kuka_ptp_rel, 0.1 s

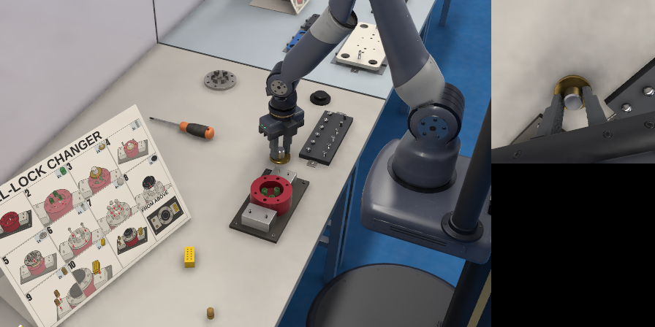R joints -4 38 109 0 33 34, 417 24 24, 0 0 -100, -51 -86 0, 30. Torso joints 535. Base. Camera 5 1190 1069, 30 -69 -66, -91 -40 0

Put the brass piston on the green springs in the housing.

PTP_REL {A1 -0.01, A2 -0.09, A3 0.05, A4 0.03, A5 0.07, A6 -0.03}
GRIP(19.6)
